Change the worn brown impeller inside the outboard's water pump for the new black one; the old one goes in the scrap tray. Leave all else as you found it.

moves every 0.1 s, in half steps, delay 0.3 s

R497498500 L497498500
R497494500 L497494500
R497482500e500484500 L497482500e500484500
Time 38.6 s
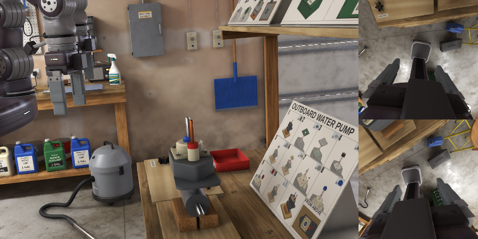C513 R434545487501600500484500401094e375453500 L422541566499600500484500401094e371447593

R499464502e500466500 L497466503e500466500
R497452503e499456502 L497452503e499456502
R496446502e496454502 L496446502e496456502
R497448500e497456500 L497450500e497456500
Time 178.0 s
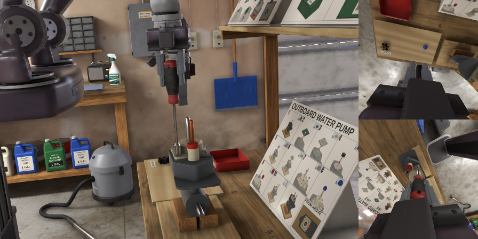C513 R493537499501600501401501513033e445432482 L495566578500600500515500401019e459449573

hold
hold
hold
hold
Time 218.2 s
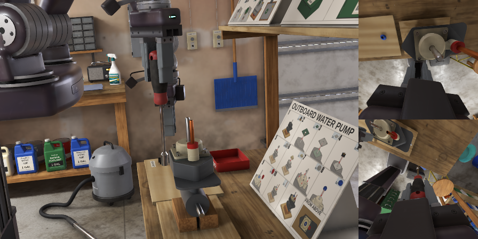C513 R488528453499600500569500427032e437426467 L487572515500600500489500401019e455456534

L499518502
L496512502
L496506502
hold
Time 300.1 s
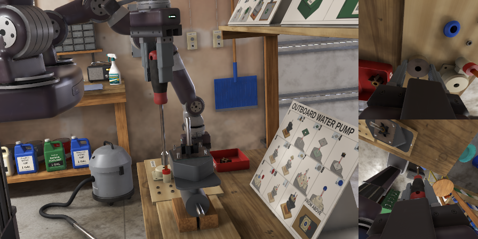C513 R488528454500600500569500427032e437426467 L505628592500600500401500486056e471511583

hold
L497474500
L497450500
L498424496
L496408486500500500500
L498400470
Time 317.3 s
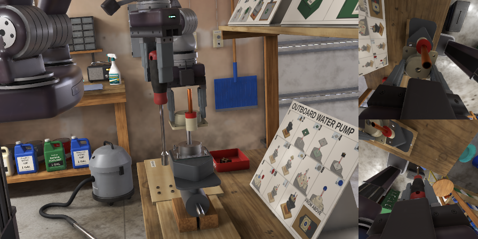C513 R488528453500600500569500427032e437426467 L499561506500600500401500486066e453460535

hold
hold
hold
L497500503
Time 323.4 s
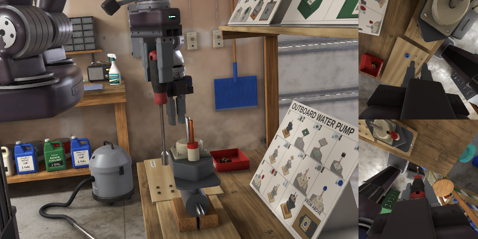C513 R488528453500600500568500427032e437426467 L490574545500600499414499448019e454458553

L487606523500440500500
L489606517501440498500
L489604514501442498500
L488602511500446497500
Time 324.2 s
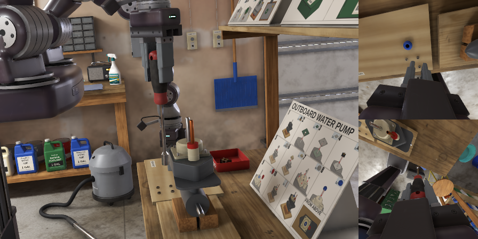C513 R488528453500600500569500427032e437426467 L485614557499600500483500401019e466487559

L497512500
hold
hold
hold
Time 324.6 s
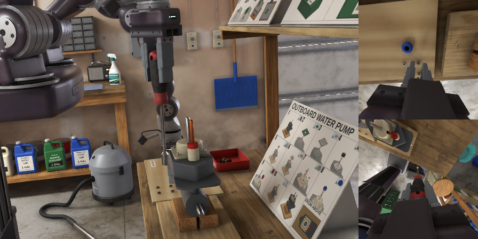C513 R488528453500600500569500427032e437426467 L485622558500600500488500401019e468497560

L496512499500498500500
L496526499500496500500
L496528499
L497524500
L497518500
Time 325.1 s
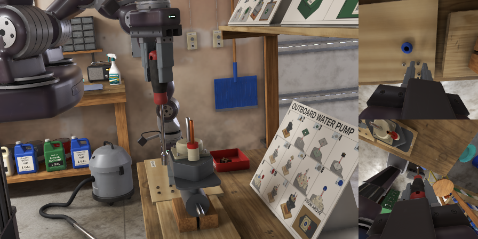C513 R488528453500600500568500427032e437426467 L485624557500600500489500401019e468499559

L499512502
hold
L497502500
hold
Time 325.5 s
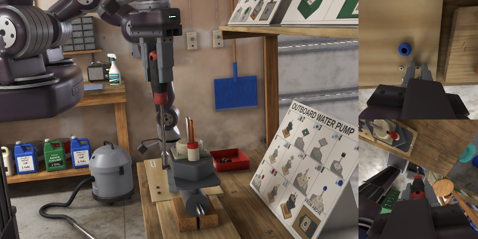C513 R488528453500600500569500427032e437426467 L485629557500600500490500401019e468504559

L497498500500500500481
hold
hold
hold
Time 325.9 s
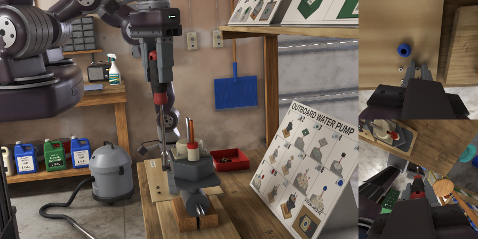C513 R488528453500600500568500427032e437426467 L485630557500600500490500401019e468505559

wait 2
L499476502
L499450502
L503424500
L508406496
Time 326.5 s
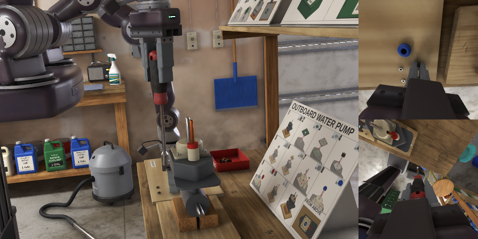C513 R488528453500600500568500427032e437426467 L485630557500600500490500401009e468505559

L512396494
L513396493
L516396493
L519394490e467420499
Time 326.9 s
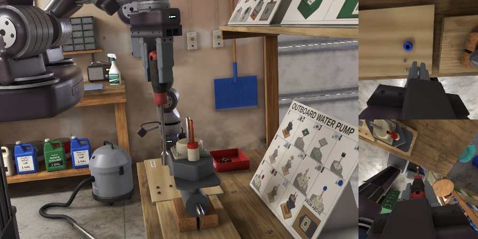C513 R488528453499600500568500427032e437426467 L486613557501600500490500401009e467491559

L522396482
L525402472499502502500
L529412454
L536426437
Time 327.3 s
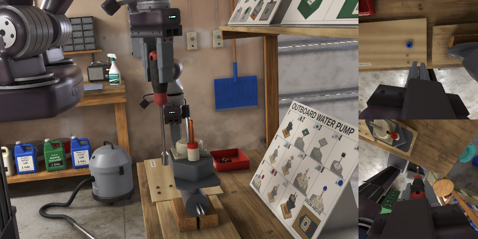C513 R488528453499600500569500427032e437426467 L490591555501600500490500401009e462473559

L541444420
L543462412
L542474408
L541480405
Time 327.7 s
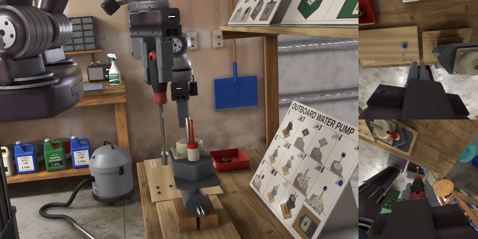C513 R488528453500600500568500427032e437426467 L498574544500600500489500401009e457462554

L535486400
L528492399
L516498397
L507508403
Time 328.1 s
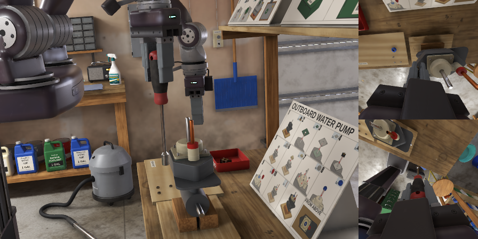C513 R488528453500600500569500427032e437426467 L507569524500600501489500401009e459464544

L500524428
L497538459
L499538486
L498528499
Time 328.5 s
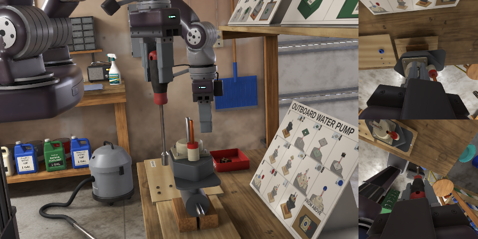C513 R488528453500600500568500427032e437426467 L510570503500600501489501401009e461471533

L497514503
hold
hold
hold
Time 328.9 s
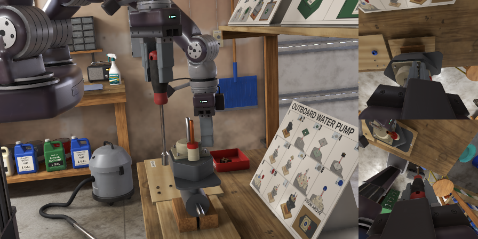C513 R488528453500600500569500427032e437426467 L510577500500600500489500401009e463478529

hold
L497502503
L497506503
L496508502
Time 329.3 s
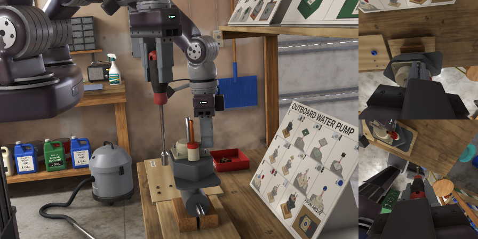C513 R488528453500600500568500427032e437426467 L510577500500600500489500401009e463478529

L497506500
L497506500
L499506502
L497504503
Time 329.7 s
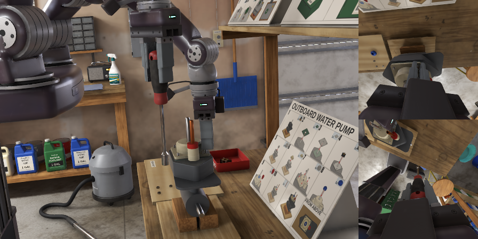C513 R488528453500600500569500427032e437426467 L510579500500600500489500401009e463479529

hold
hold
L497500503500500500510
hold
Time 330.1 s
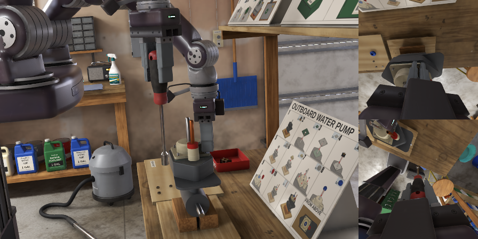C513 R488528453500600500568500427032e437426467 L510580500500600500489500401009e463480529

L499498502
hold
hold
hold
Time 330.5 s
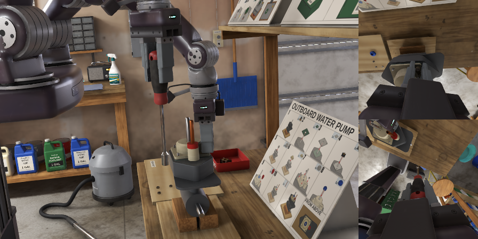C513 R488528453499600500569500427032e437426467 L510580500500600500489500401019e463480529

hold
L497476503
L497456507
L496452530
L493462556
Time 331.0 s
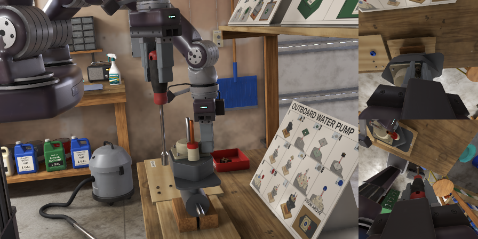C513 R488528453500600500568500427032e437426467 L510580500500600500489500401019e463480529

L490478582
L483490600500496500500
L465500603500490500500
L450504596502486501500
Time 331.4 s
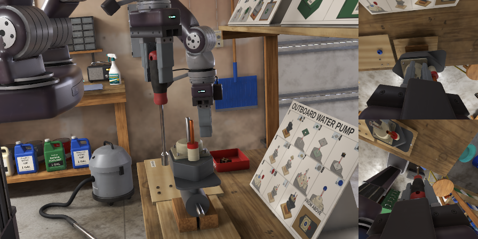C513 R488528453499600500569500427032e437426467 L510571507501600499489500401019e462472533

L438508592502482501500
L435510589502482501500
L432518587502480501500
L433528582502480501500
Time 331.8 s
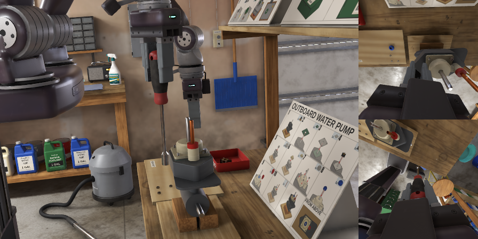C513 R488528453499600500569500427032e437426467 L503572528501600499496499400019e459464544

L435546574502478501500
L438564563502478501500
L445578546503478500500
L452588531503480500500
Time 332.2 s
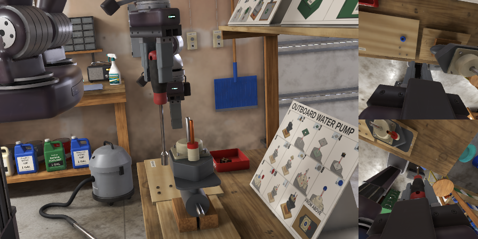C513 R488528453500600500568500427032e437426467 L489576545500600499511499401019e454459553

Re500498500 L456596519500480500500e520576504
Re500496500 L461600513500480500500e519584502
Re503498497 L464598509501482498500e511588499
Re503498497 L465596508500484497500e497590500
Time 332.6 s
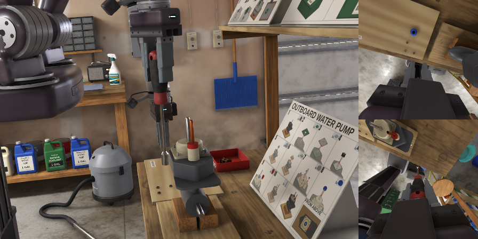C513 R488528453500600500568500427032e437426467 L479594554500600500526500403019e458468557

Re503498500 L473580504498488499500e487580503
Re501498498 L485562503e487564503
Re503500500 L494540501e492542501
L497524500e496526499
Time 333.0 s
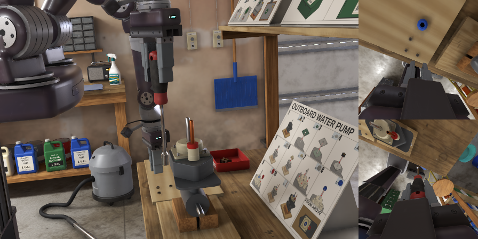C513 R488528453500600500569500427032e438425467 L472614555500600500538500408019e460486557

L497510500e497512500
Le498504499
hold
hold
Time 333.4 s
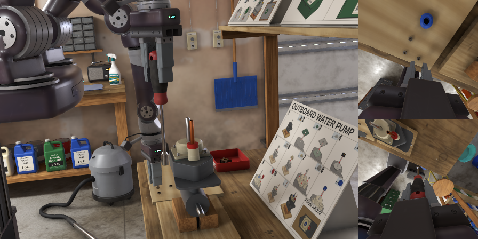C513 R488528453500600500568500427032e438425467 L471623555500600500539500408019e458496558

L499514502500498500500
Re500498500 L499526502e494530501
Re500496500 L499528502e490532500
Re501496498 L497524500e492526501
L497518500
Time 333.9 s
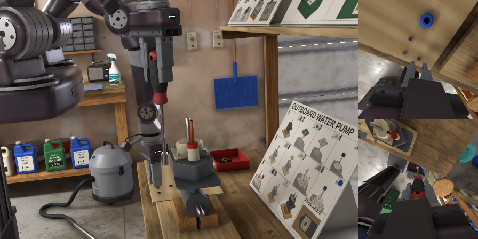C513 R488528453500600500568500427032e437425467 L471624555500600500540500408019e458498558

L497512500
L500506500
hold
hold
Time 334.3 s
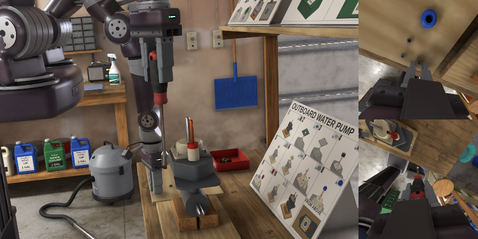C513 R488528453499600500569500427032e438425467 L471629555499600500540500408019e457504558

L499498502501500498481
hold
hold
hold
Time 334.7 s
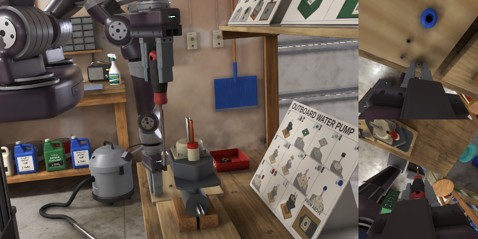C513 R488528453499600500568500427032e438425467 L471630555500600500540500408019e457505558

hold
hold
L497476500
L497450500
L498426499
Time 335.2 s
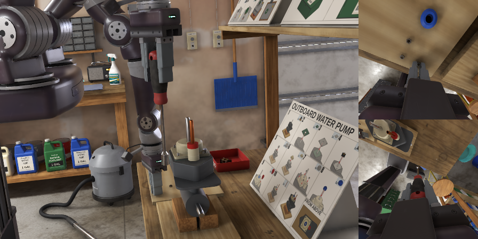C513 R488528453500600500568500427032e438425467 L471630555500600500540500408009e457505558

L501408496
L505396494
L506394492
L506394489
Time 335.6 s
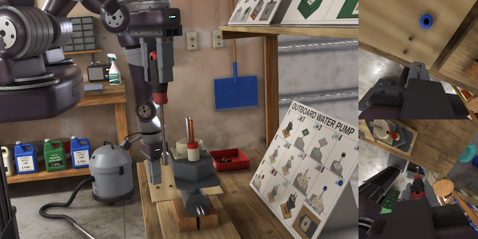C513 R488528453499600500568500427032e438425467 L471619555501600500540500408009e455496558

L507396488
L508396481
L510402469
L515412450
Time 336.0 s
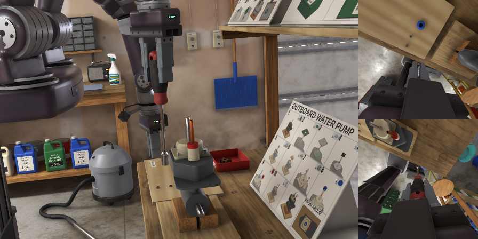C513 R488528453499600500568500427032e438425467 L473597553501600500540500408009e450476557

L520424431
L522444415
L524460404
L525472399
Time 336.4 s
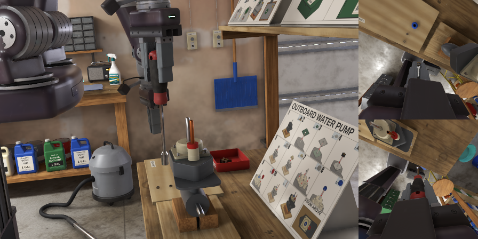C513 R488528454500600500568500427032e438425467 L476577545501600501540501408009e442461555

L525480399
L525486399
L528492396496500499500
L529500397
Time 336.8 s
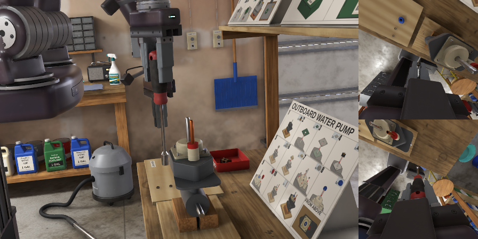C513 R488528453500600500568500427032e438425467 L481570526500600502540501408009e442458547

L527508403
L520524431
L510538462
L503538487
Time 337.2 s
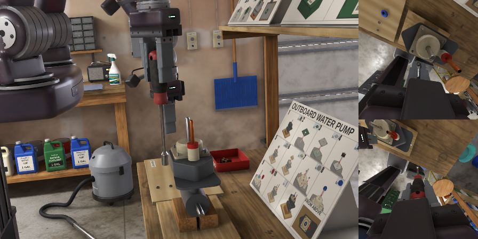C513 R488528453500600500568500427032e438425467 L487569505500600501540501408009e446463536

L498526499
L496512502
hold
hold
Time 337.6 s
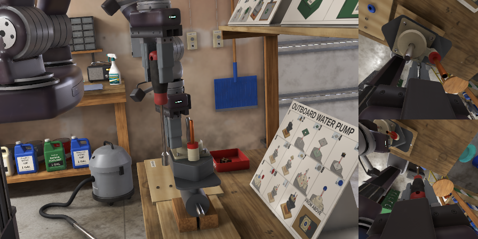C513 R488528453499600500568500427032e438425467 L490576497500600500540500408009e449471529

hold
L499502502
L499506502
L499508502
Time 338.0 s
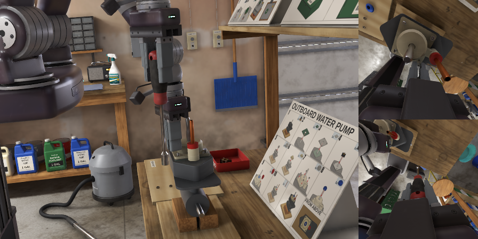C513 R488528453500600500569500427032e438425467 L490577497501600500540500408009e450472529

L499508502
L497506503
L497506503
hold
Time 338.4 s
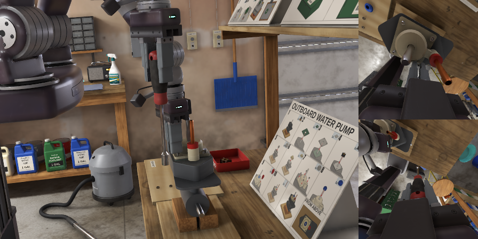C513 R488528453500600500568500427032e438425467 L490579497501600500540500408009e450473528

hold
hold
L497500503500500500510
L497498503
hold
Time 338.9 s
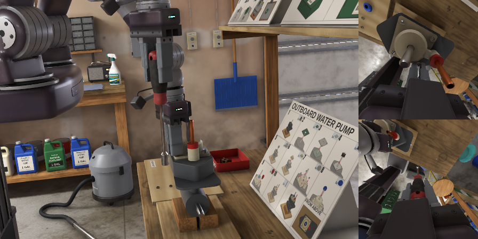C513 R488528453500600500568500427032e438425467 L490580497501600500540500408009e451474528

hold
hold
L497498500
hold
